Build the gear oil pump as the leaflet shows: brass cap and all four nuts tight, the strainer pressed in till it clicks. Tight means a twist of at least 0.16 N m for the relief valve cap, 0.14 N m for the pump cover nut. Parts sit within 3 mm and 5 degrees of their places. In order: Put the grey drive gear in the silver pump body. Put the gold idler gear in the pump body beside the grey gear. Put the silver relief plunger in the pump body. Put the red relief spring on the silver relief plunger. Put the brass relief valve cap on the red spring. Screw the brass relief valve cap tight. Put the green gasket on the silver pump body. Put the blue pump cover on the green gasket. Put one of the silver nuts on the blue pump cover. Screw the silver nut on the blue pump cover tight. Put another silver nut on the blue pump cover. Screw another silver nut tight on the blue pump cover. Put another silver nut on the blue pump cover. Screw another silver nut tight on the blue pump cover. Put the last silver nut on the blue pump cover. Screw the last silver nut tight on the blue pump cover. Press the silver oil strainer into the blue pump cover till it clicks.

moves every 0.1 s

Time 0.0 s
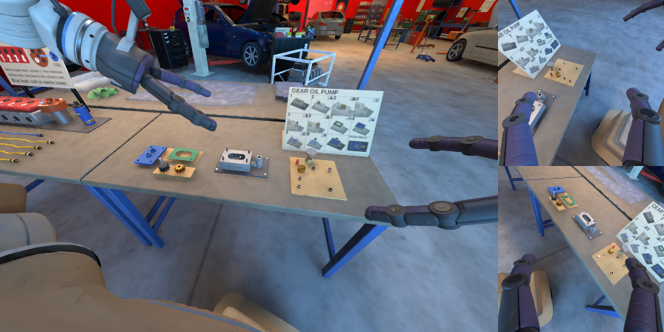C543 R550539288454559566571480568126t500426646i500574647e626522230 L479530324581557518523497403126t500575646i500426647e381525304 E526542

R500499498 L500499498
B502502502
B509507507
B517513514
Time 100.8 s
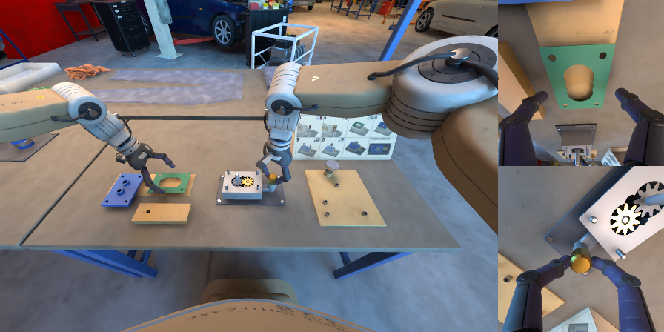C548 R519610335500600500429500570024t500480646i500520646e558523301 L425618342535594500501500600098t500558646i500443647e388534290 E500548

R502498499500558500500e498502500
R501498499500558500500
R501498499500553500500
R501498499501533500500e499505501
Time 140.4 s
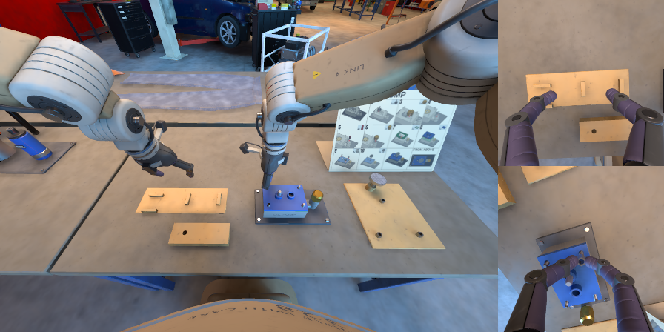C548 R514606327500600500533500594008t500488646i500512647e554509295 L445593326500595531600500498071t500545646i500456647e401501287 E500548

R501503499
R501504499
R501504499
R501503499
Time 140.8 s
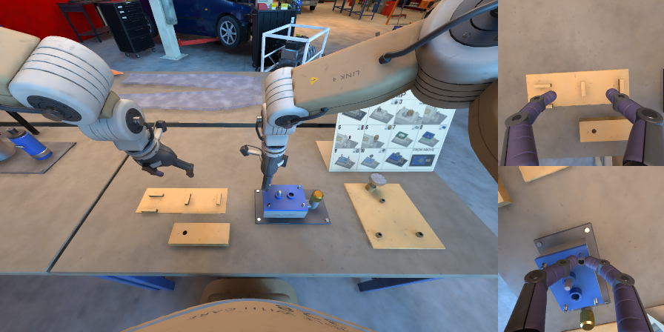C548 R514608327500600500533500594008t500488646i500512647e554510296 L445593326500595531600500498071t500545646i500456647e401501287 E500548

R501502498
hold
hold
R501500499499524500500
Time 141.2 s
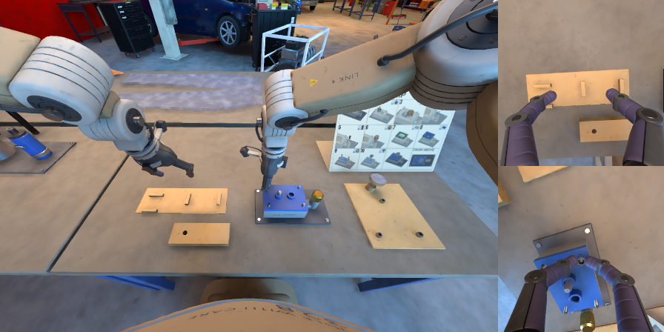C548 R514609327500600500533500594008t500488646i500512647e554511296 L445593326500595531600500498071t500545646i500456647e401501287 E500548

R501500499499549500500
R501499499500556500500
R501500499501558500500
R501500499500557500500
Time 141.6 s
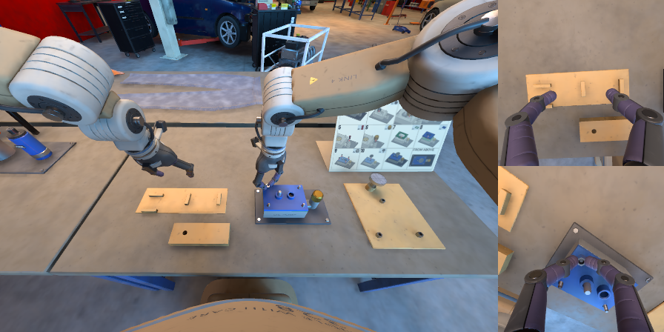C548 R514609327500600500590500543008t500488646i500512646e556515298 L445593326500595531600500498071t500545646i500456647e401501287 E500548

R502499499500559500500
R501500499500559500500
R501500499500557500500e501511503
R502500499500556500500e499505501
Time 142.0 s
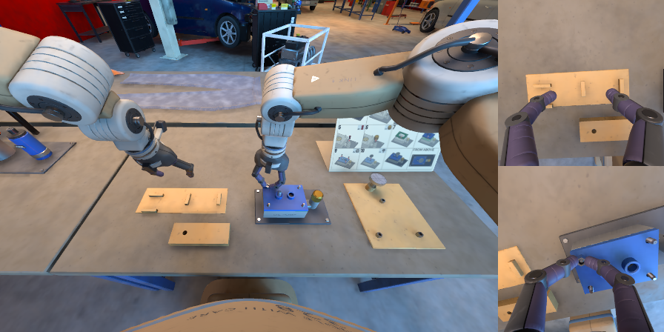C548 R514609327500600500595500468008t500488646i500512646e558520300 L445593326500595531600500498071t500545646i500456647e401501287 E500548

R502499499500557500500e498501500
R502499499500557500500e497501500
R502500499500558500500e498501500
R501500499500558500500e499501500
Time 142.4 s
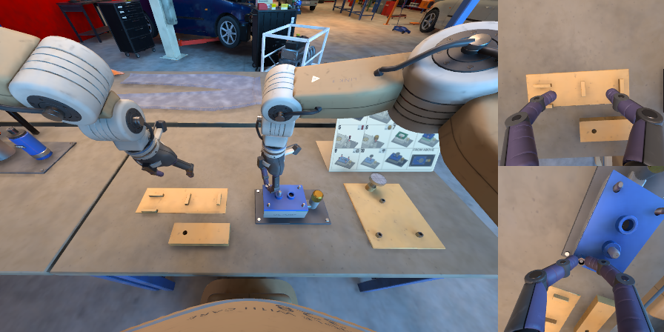C548 R514609327500600500537500407008t500488646i500512646e558520300 L445593326500595531600500498071t500545646i500456647e401501287 E500548

R501499499500558500500e498501500
R502499499500557500500e498502500
R502500498500557500500e498502500
R501499498500556500500e498501500
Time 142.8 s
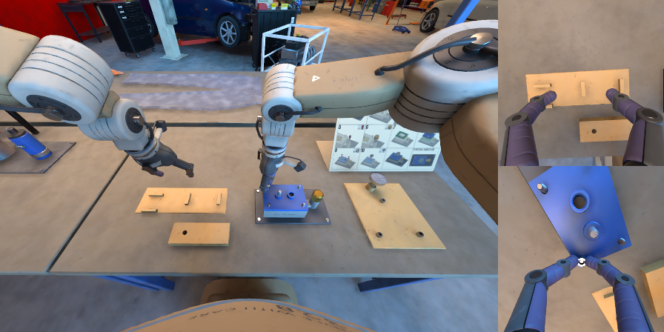C548 R515609327500600500442500418008t500488646i500513646e558520300 L445593326500595531600500498071t500545646i500456647e401501287 E500548

R501499498500557500500e498501500
R501500498500557500500e499501500
R501500498500557500500e499501500
R501499499500557500500e498501500
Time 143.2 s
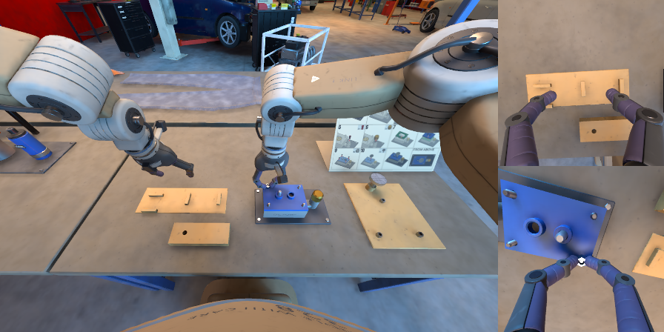C548 R514609327500600500400500492008t500489646i500513646e558520300 L445593326500595531600500498071t500545646i500456647e401501287 E500548

R501499499500556500500e500504501
R501500498500557501500e499501500
R501500498500555501500
R501499499500533500500e498501500
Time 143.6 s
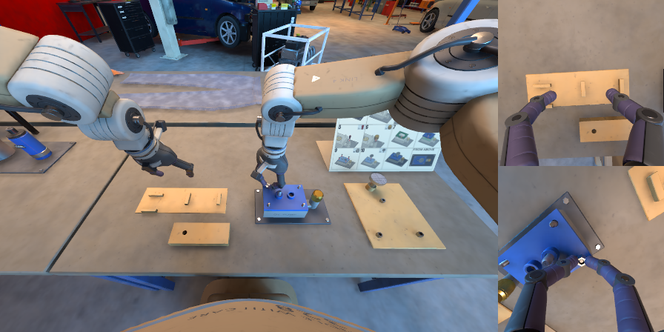C548 R514609327500600500422500562008t500489646i500513646e558520300 L445593326500595531600500498071t500545646i500456647e401501287 E500548

hold
hold
R502500499500500500500
Rt500508496i500487495
R502499499500499500500t500503499i500496499
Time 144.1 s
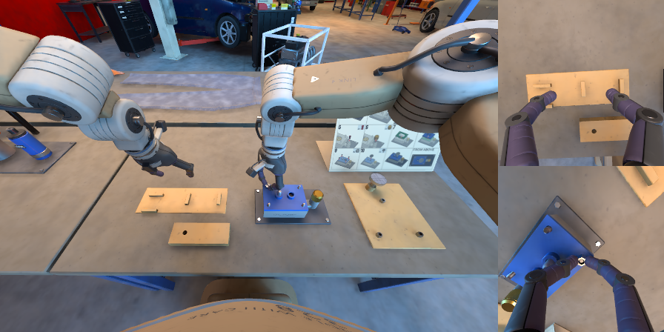C548 R514609327500600500435500576008t500488646i500513646e558520300 L445593326500595531600500498071t500545646i500456647e401501287 E500548

Rt500499500i500501500
R501500498500498500500t500497500i500503500
R501499498500494500500t500495500i500505500
R501496499500475500500
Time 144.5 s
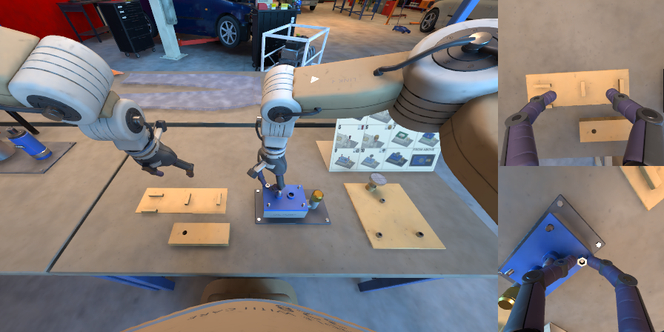C548 R514609327500600500427500569016t500484646i500517647e558520300 L445593326500595531600500498071t500545646i500456647e401501287 E500548

R501493499500454501500
R501495498500444501500t500498500i500501500
R501497499501443500500e493488495
R501499499500442500500
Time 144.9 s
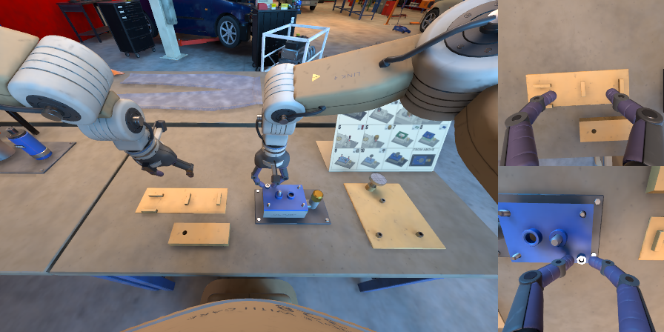C548 R514608327500600500400500493020t500482646i500518647e557515298 L445593326500595531600500498071t500545646i500456647e401501287 E500548

R501499499500443500500
R501499499500442500500
R501498499500443500500e496495497
R501498498500443501500e499500500
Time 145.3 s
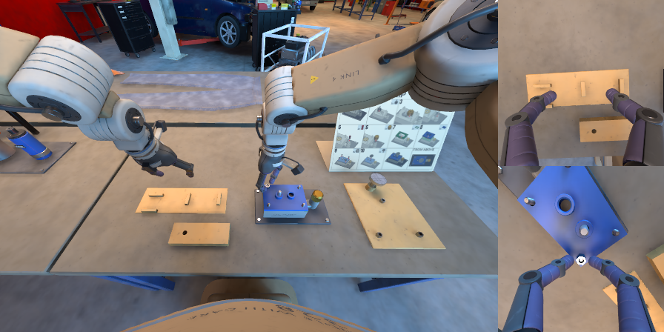C548 R514608327500600500433500426020t500482646i500518647e555511296 L445593326500595531600500498071t500545646i500456647e401501287 E500548

R501499499500442501500e500502501
R501499499500443500500e498502500
R500499499501442500500e498502500
R500498499501441500500e498501500
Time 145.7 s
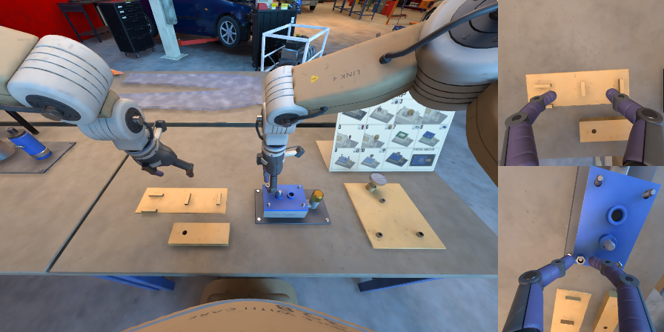C548 R514607327500600500526500404020t500482646i500518647e555511296 L445593326500595531600500498071t500545646i500456647e401501287 E500548

R501498499500443500500e498500500
R501499499500443500500e499502501
R501499499500443500500e500503501
R501499499500442500500e500502500
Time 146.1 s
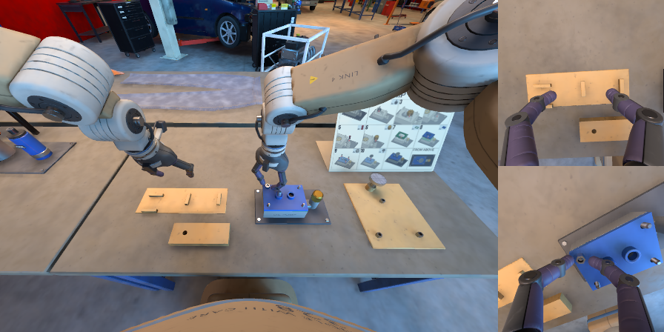C548 R514608327500600500591500458020t500482646i500518647e554511296 L445593326500595531600500498071t500545646i500456647e401501287 E500548

R501499498500442501500e500501500
R501499498500443501500e499500500
R501498499500443500500e500502501
R501499499501442500500e499503501
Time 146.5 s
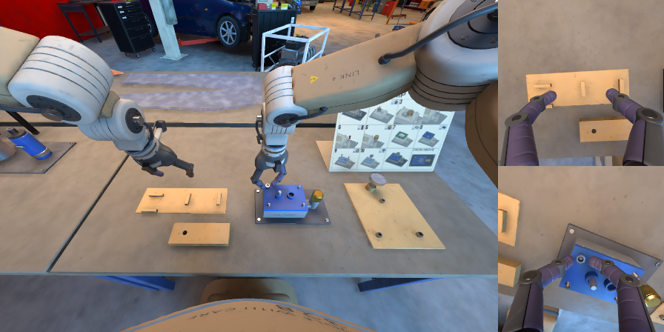C548 R514608327500600500595500532020t500482646i500518647e554511296 L445593326500595531600500498071t500545646i500456647e401501287 E500548

R501499499500441500500
R501498499500443500500
R501499499500447501500
R502502499500467500500
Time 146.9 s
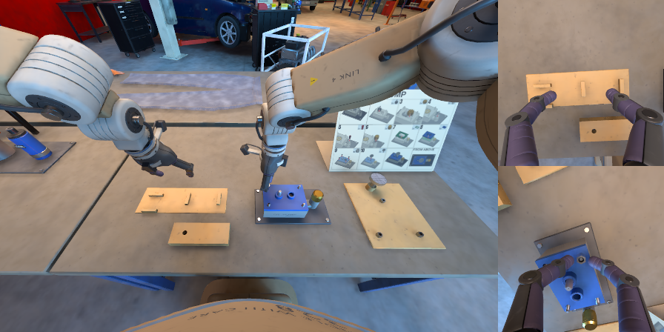C548 R514607327500600500536500593020t500482646i500518647e553508294 L445593326500595531600500498071t500545646i500456647e401501287 E500548

R501504499500489500500
hold
R501500499
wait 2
Rt500505500i500494500
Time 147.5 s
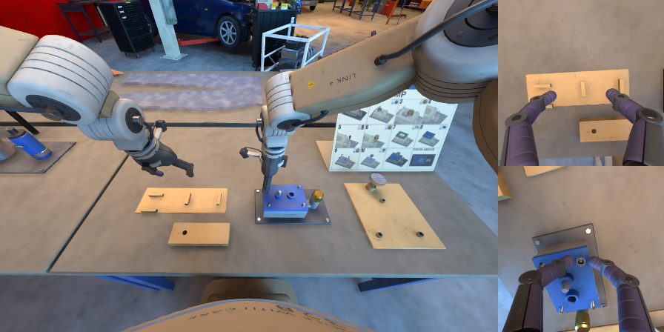C548 R514609327500600500527500596020t500482646i500518647e552508294 L445593326500595531600500498071t500545646i500456647e401501287 E500548

R501499499500501500500
R501499499500502500500t500505500
R501498499500502500500t500505500i500494500
Rt500500499i500497500
